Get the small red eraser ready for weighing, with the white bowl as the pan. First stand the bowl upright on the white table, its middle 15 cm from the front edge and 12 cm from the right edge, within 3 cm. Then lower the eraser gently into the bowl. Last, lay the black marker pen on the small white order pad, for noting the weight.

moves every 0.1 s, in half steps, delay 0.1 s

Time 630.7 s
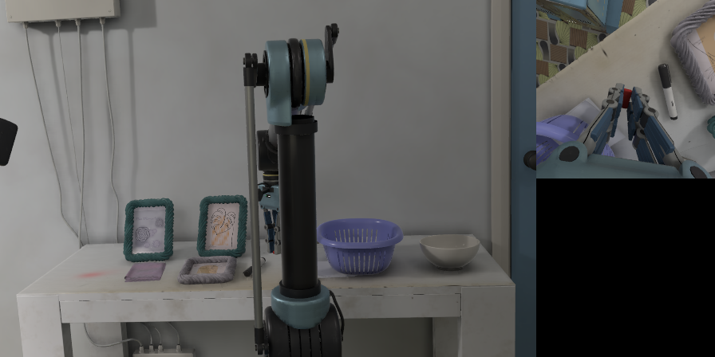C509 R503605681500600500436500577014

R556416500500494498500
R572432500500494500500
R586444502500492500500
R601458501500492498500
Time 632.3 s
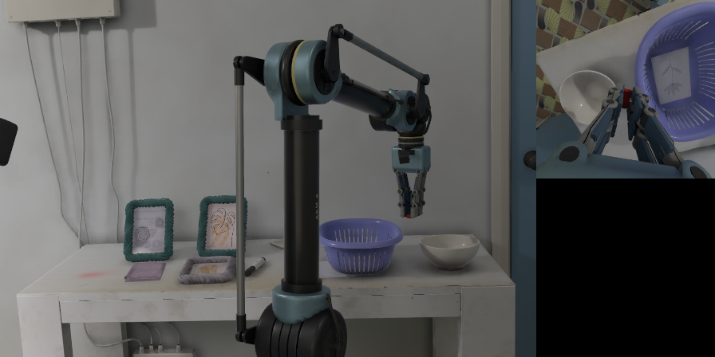C509 R593593683499600500419499559014

R609540501
R581546500
R548548500
R519536499
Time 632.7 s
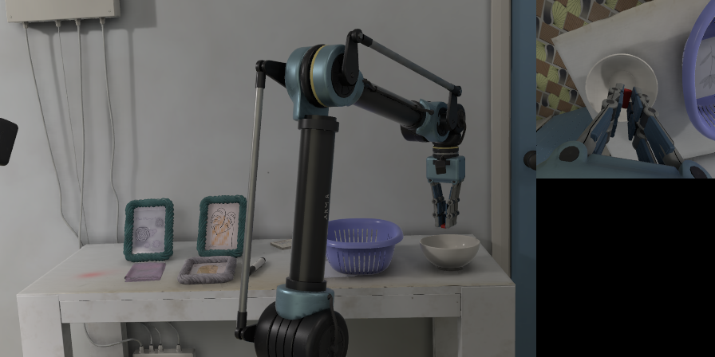C509 R610602683499600499419500559014

R504518499
hold
hold
hold
R498516500
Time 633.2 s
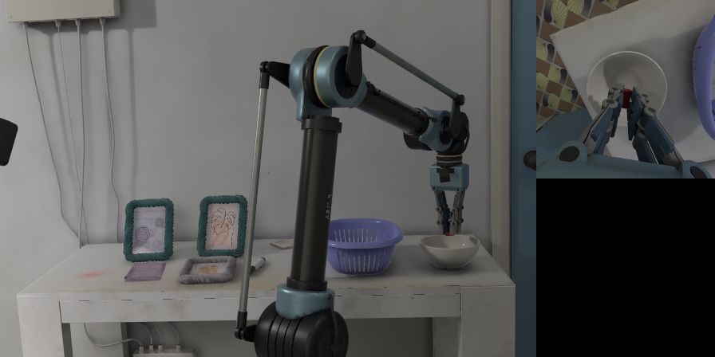C509 R611604683500600499419500559014

R498536500
R498560501
R496568501
R496562501
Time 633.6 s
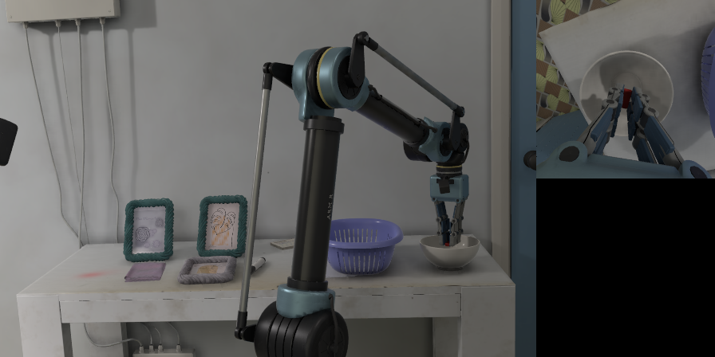C509 R610615683500600499419500559014

R498544500
R499530498
R499522498
R498510500
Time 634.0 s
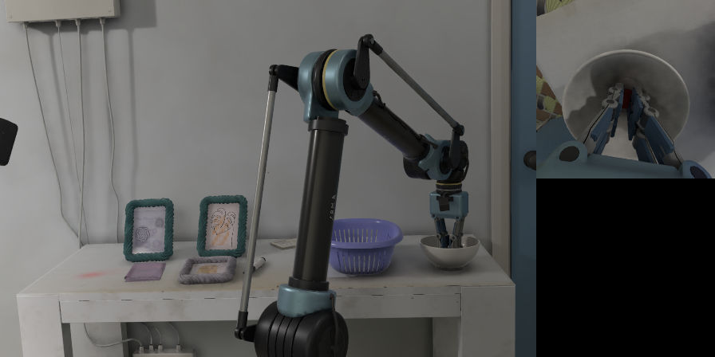C509 R610623683500600499419500559014

hold
hold
hold
R499498498500500500511
hold
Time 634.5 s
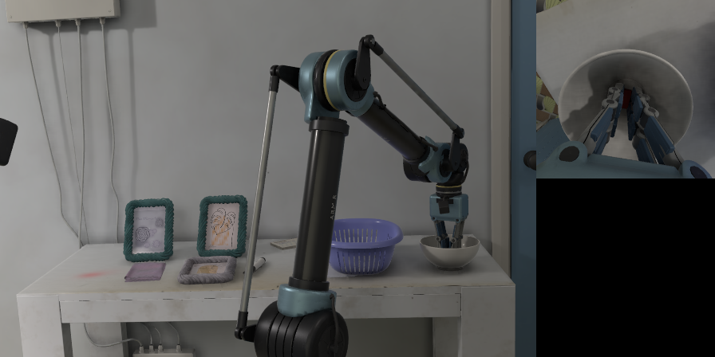C509 R610624683500600499419500559014

hold
hold
R500486500
R498468500
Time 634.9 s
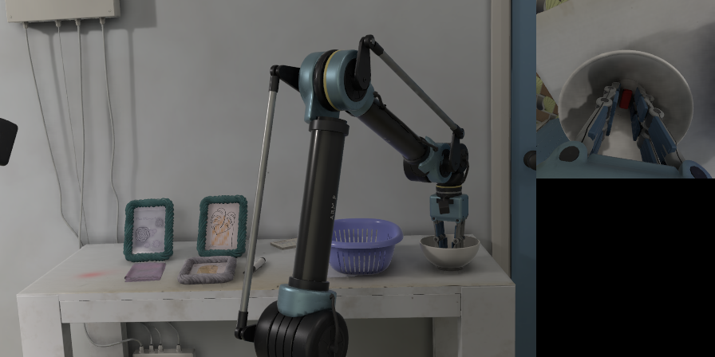C509 R610624683500600499419500559025

R494440499
R488414499
R477398502
R462398505500498498500
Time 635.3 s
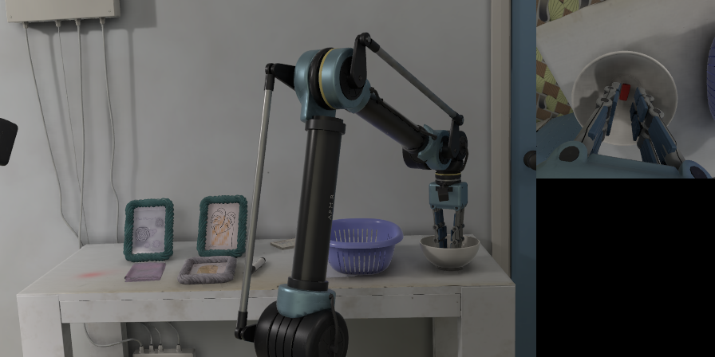C509 R609611683500600499419500559025

R443408506500496498500
R424422505502496500500
R405440509502494500503
R388456510500492500500
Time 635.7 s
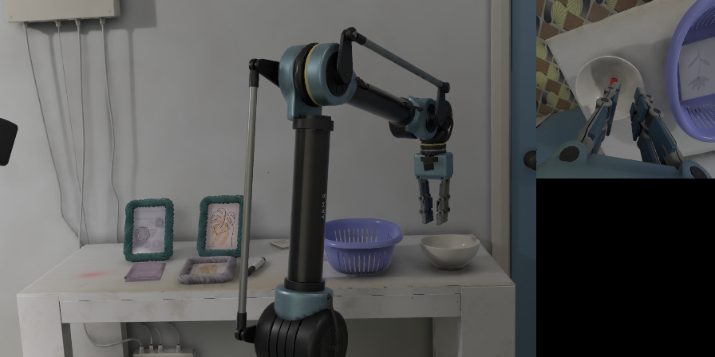C509 R597594685500600499418500557025

R375474513500490500500
R370488514500488500500
R366498515501486502503
R366504515501486502500
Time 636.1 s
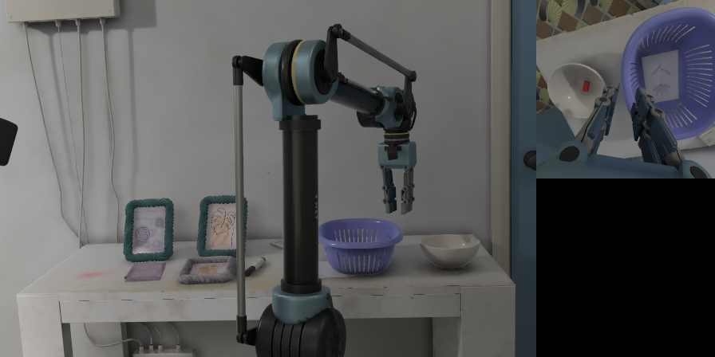C509 R573589688501600499414502551030

R366508515501488502500
R366510515500488502500
R366510515500488502504
R364508515501486502500
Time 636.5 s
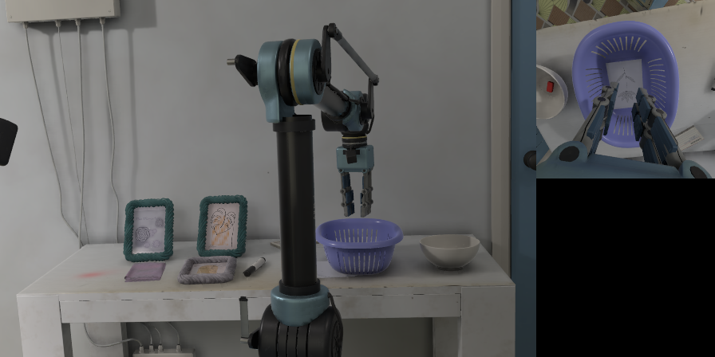C509 R546591691501600499410501543034

R364510515501486502500
R366512515501488502500
R366516515501490502500
R366518515501490502500
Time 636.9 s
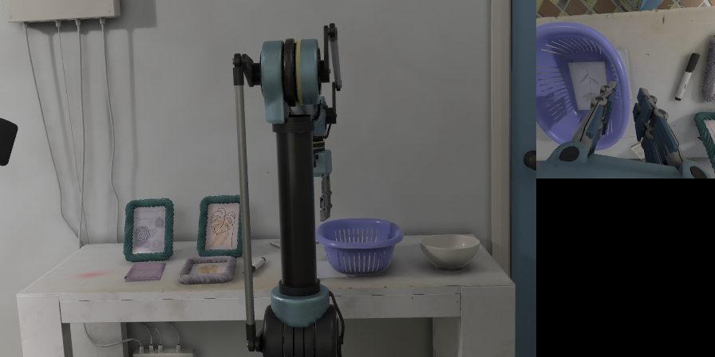C509 R523593693501600500407501536035

R370528516500492502500
R375542513500494502500
R392556511
R413568509
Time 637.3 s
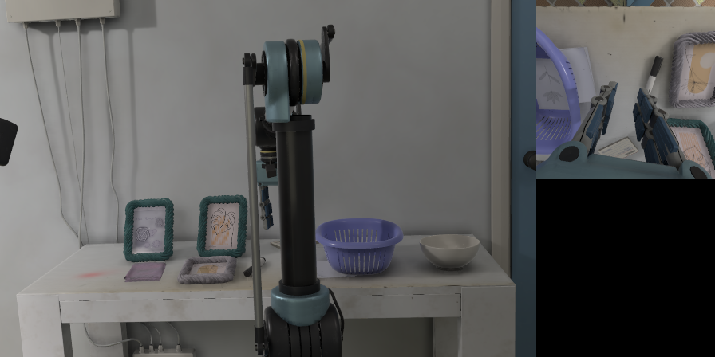C509 R495600696502600500405502530035

R445570506
R470562503
R490542499
R496520499
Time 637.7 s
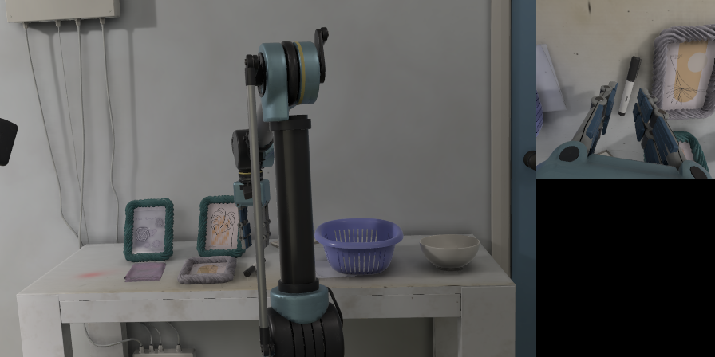C509 R485613698501600500405501530035

hold
hold
R496512501500498502500
R495528503
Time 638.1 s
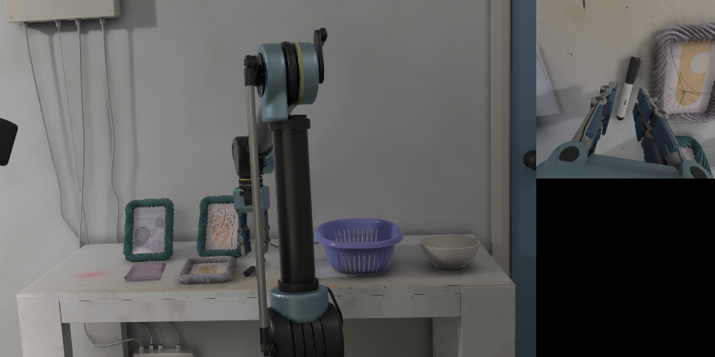C509 R485615698500600500405500530035

R495540505
R495540503
R496534501
R498526500
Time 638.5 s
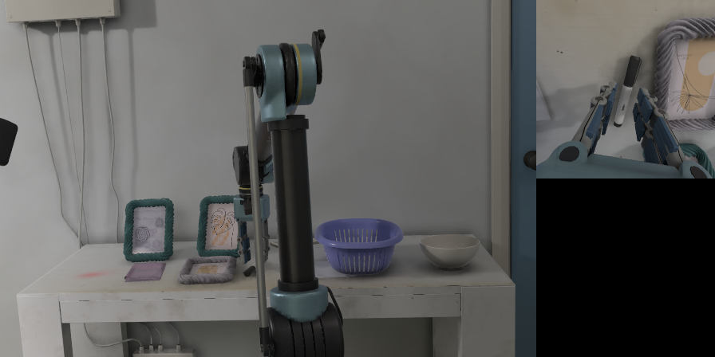C509 R485623699500600500404500529035

R498512500
R498504500
hold
hold
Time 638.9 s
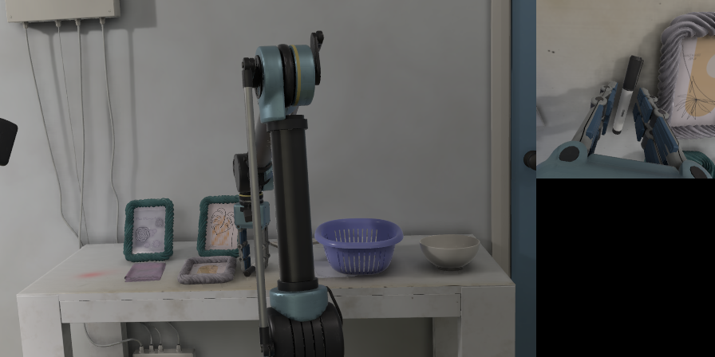C509 R485626699500600500404500529035

R499498498500500500465
hold
hold
R498498500
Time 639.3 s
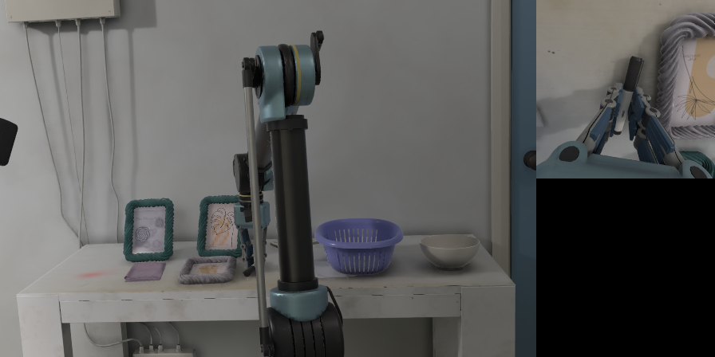C509 R485626698500600500404500529017

hold
hold
R498488500
R500472502
R504456509
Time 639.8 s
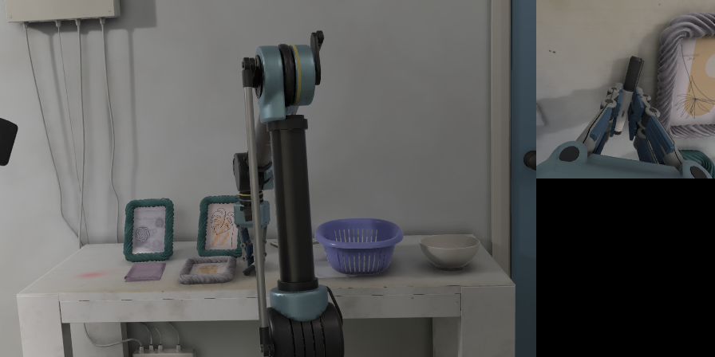C509 R485623699500600500404500529016

R509448521500502500500
R515448537500506500500
R523452554502512500500
R533460571502520500500
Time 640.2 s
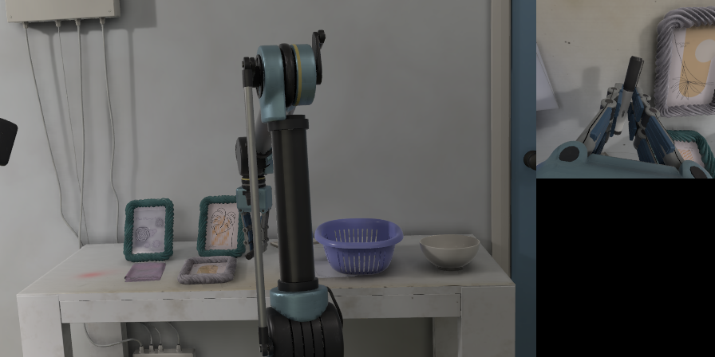C509 R487615704499600500405499532016

R540468587501528502500
R546476601501532502500
R549484608502536500500
R552490612504538501500
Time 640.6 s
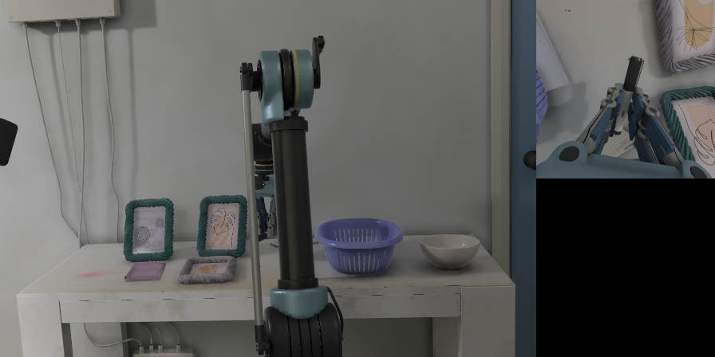C509 R496609722497600500413498549016

R553496615504540501500
R554500613504536501500
R552506612504532501500
R546514601504524501500
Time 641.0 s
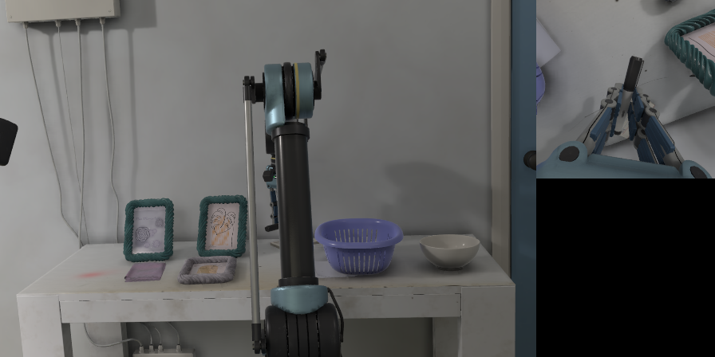C509 R508608748496600502430496572016

R538522584504516499500
R524528558502508499500
R514534533
R505530514
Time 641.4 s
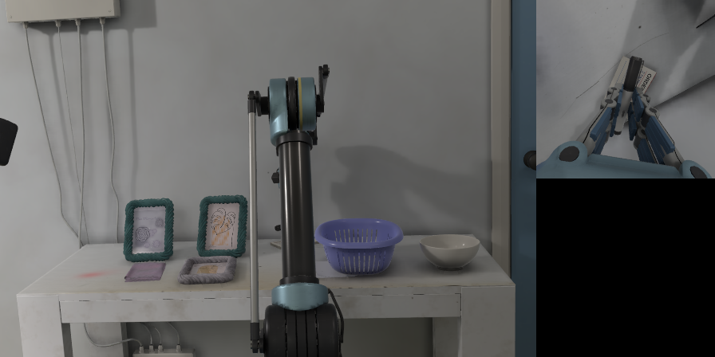C509 R514614761497600503436495577016

hold
hold
R498498500
hold
R498502500
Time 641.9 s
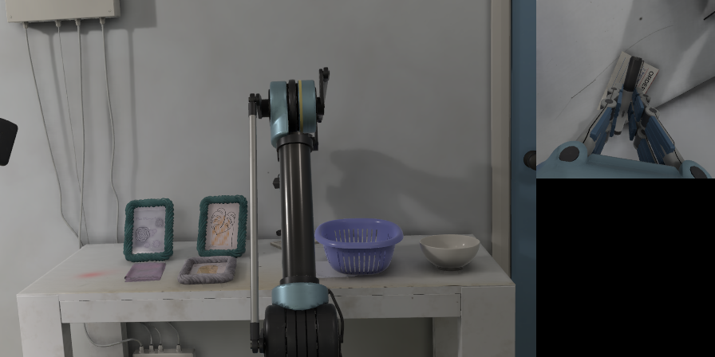C509 R514617762497600504436495577016

R496516501
R495532503
R495536503
R496528501
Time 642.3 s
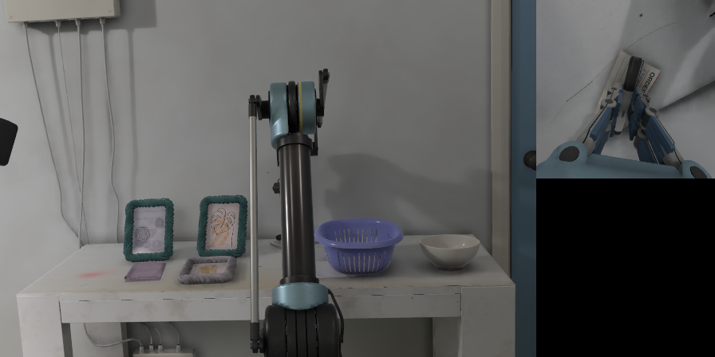C509 R514622762497600504436495577016

R496514499
hold
hold
R500498498500500500516
hold
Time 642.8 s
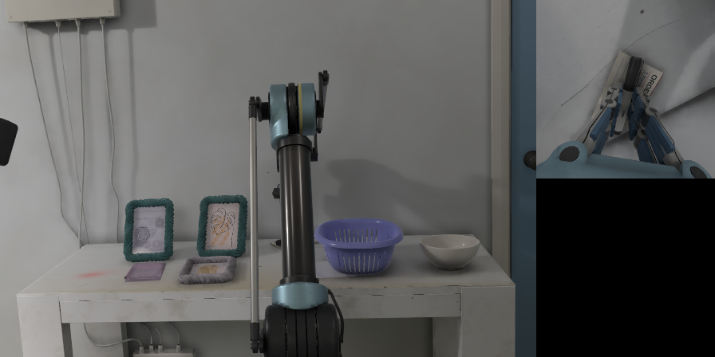C509 R513624762497600504436495577016

hold
hold
R498494500
R498478500
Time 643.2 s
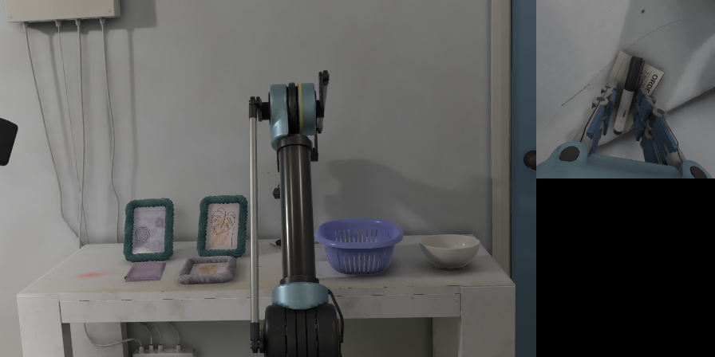C509 R514624762497600504436495577033

R497458497500500500503
R498434491
R498420485500500500535
R498416475
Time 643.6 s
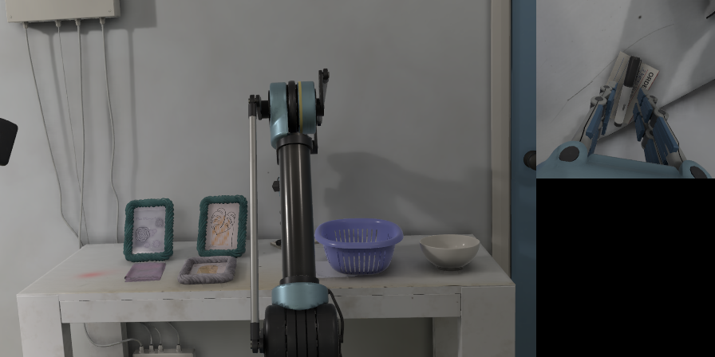C509 R514615761497600504436495577039

R497420464502500500540
R497424454502500500532
R497428448500500500539
R496442450
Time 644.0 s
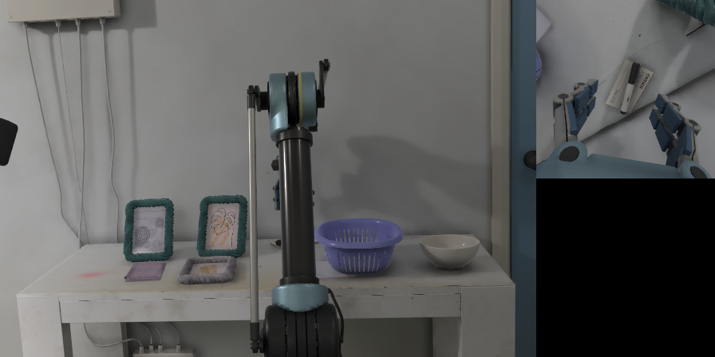C509 R513601755496600504436494577100

R496456458
R496476474
hold
R498498500
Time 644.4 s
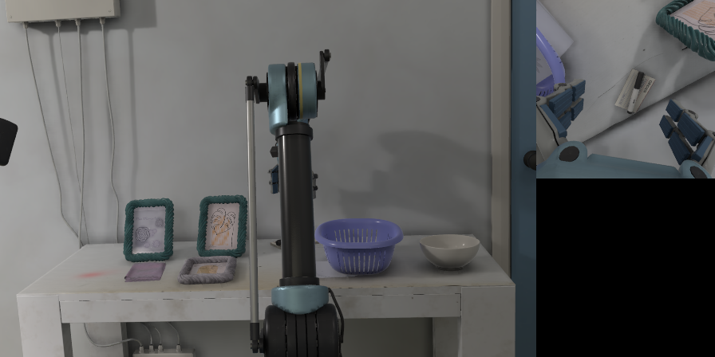C509 R513592747496600504436495577120

hold
hold
hold
hold
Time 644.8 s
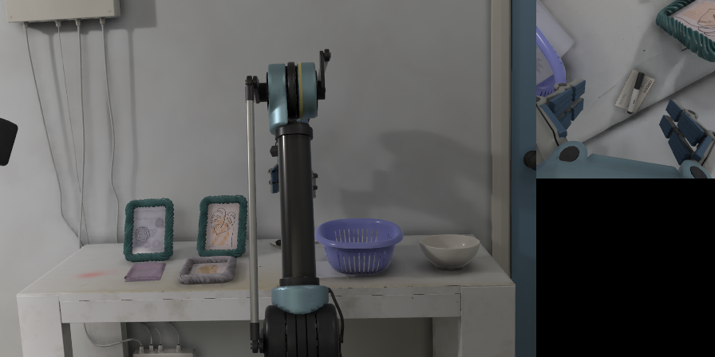C509 R513592747496600504436495577120

hold
hold
hold
hold
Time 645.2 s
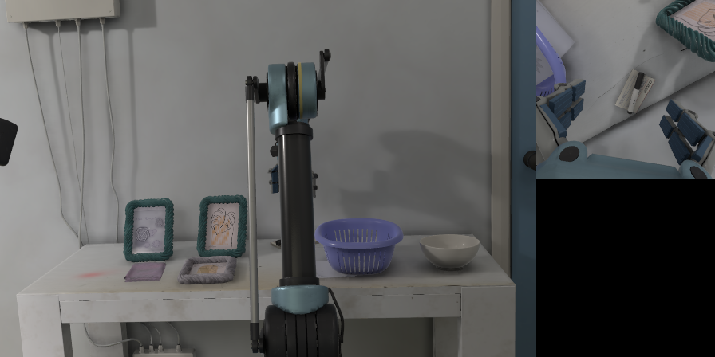C509 R513592747496600504436495577120

hold
hold
hold
hold
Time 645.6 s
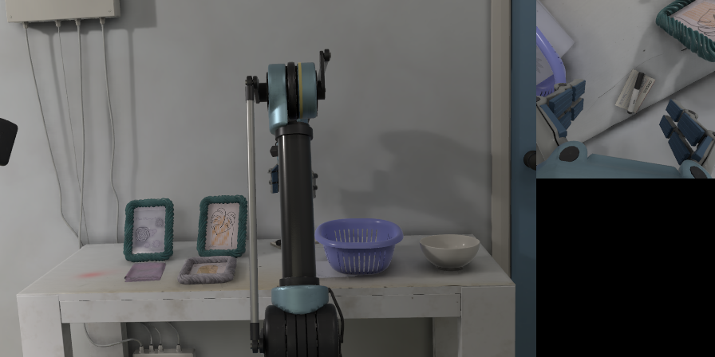C509 R513592747496600504436495577120

done
